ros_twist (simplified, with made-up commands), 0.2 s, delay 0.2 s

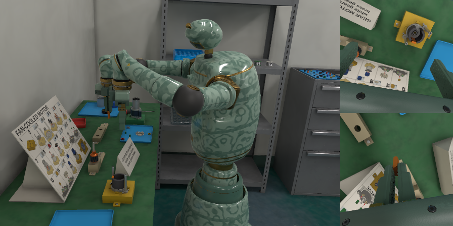R 555 -50 196, -1 -1 -100, -94 34 0, 7. L 480 287 269, 0 0 -100, 0 100 0, 110. Base. Camera 448 1331 672, -12 -93 -33, -99 11 5

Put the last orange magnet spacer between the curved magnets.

right_twist: {linear: {x: 0.000, y: 0.000, z: 0.000}, angular: {x: 0.00, y: 0.00, z: 0.00}}
right_gripper: {position: 0.004}
left_twist: {linear: {x: 0.000, y: 0.002, z: -0.001}, angular: {x: 0.00, y: 0.00, z: 0.00}}
left_gripper: {position: 0.110}
cmd_vel: {linear: {x: -0.036, y: 0.244}, angular: {z: 0.22}}
